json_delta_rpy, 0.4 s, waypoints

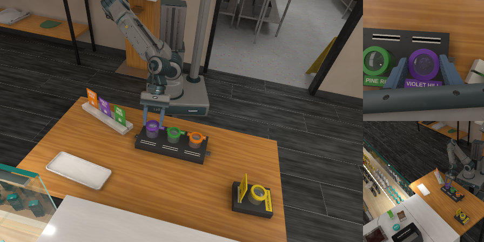R 466 -81 87, 51 -8 -86, -13 -99 1, 52. Camera 1151 -70 748, -72 11 -68, 5 99 10

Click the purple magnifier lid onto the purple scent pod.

{"arm": {"position": {"x": 0.1, "y": 0.0, "z": -6.9}, "grip": 0.38}}
